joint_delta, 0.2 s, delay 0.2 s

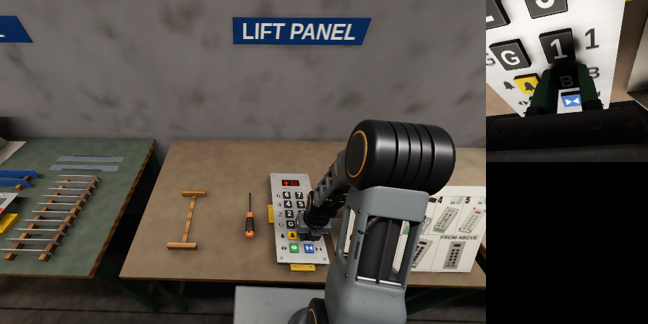R joints 7 27 136 -1 17 -7, 363 -39 54, 0 0 -100, 1 -100 0, 29. Torso joints 579. Base. Camera 20 170 758, 70 3 -72, 4 -100 0

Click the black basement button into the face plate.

R500496502500501500515 B500500500
